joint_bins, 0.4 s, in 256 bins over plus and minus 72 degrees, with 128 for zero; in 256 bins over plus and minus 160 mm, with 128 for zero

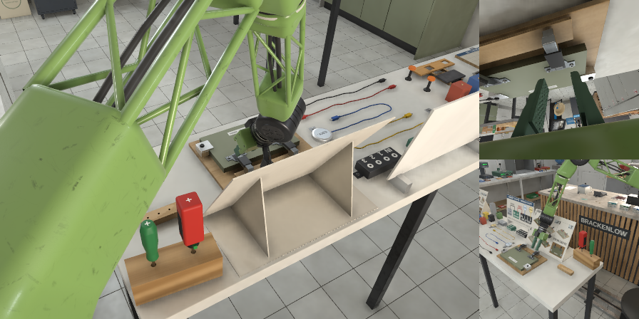R joints 17 64 95 -88 -28 -141, 982 -161 82, 46 35 -82, -61 79 0, 36. Torso joints 867. Base. Camera 154 -231 776, 75 7 -66, 13 -99 3

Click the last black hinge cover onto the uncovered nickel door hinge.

128 122 130 119 128 138 148 128 128 128 128
